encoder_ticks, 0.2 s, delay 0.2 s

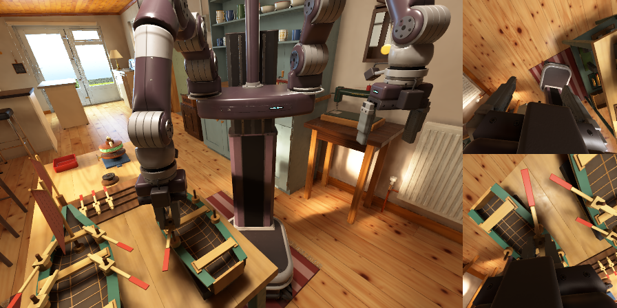R joints 3 53 10 84 -4 32 -12, 523 -220 171, 1 -4 -100, 21 -98 4, 21. L joints 16 19 14 111 0 36 -16, 405 288 309, 0 0 -100, 0 -100 0, 94. Torso joints 818. Base. Camera 872 -42 519, -89 -7 -46, -4 100 -6
2080,2650,2164,3004,2001,2416,1915,21,2231,2267,2204,3308,2048,2460,1864,94,818,0,0,2048

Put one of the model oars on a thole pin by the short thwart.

2079,2658,2166,2999,2001,2406,1910,13,2232,2268,2204,3307,2048,2461,1864,94,818,0,0,2048
